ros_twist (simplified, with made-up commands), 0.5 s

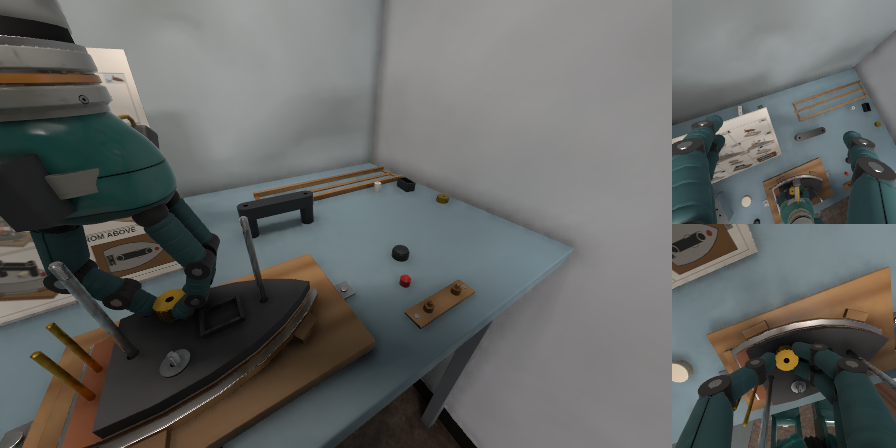R 350 119 67, 1 -2 -100, 10 -99 2, 15, tips 0 -16 145, 12 17 147, -12 16 146. L 539 182 403, 50 -6 -86, -1 -100 6, 126, tips 0 75 145, 12 -74 147, -12 -74 147. Base. Head -8 32. Camera 196 -12 226, 84 -12 -53, -14 -99 0

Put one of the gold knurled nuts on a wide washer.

right_twist: {linear: {x: 0.004, y: -0.002, z: 0.001}, angular: {x: 0.05, y: -0.01, z: -1.56}}
right_gripper: {position: 0.001}
right_thumb: {thumb_x: 0.000, thumb_y: -0.005, thumb_z: 0.005}
right_index: {index_x: 0.000, index_y: 0.002, index_z: 0.001}
right_middle: {middle_x: 0.000, middle_y: 0.003, middle_z: 0.000}
left_twist: {linear: {x: 0.000, y: 0.000, z: 0.000}, angular: {x: 0.00, y: 0.00, z: 0.00}}
left_gripper: {position: 0.126}
left_thumb: {thumb_x: 0.000, thumb_y: 0.000, thumb_z: 0.000}
left_index: {index_x: 0.000, index_y: 0.000, index_z: 0.000}
left_middle: {middle_x: 0.000, middle_y: 0.000, middle_z: 0.000}
cmd_vel: {linear: {x: 0.000, y: 0.000}, angular: {z: 0.000}}
head: {pan: 0.00, tilt: 0.00}
